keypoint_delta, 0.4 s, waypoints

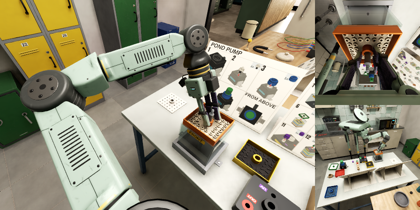R 172 366 326, 33 88 -36, 74 0 67, 29. Base. Head 0 44. Camera 557, 0 69 73, 100 0 0

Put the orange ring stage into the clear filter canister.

R500540501522501519479501480
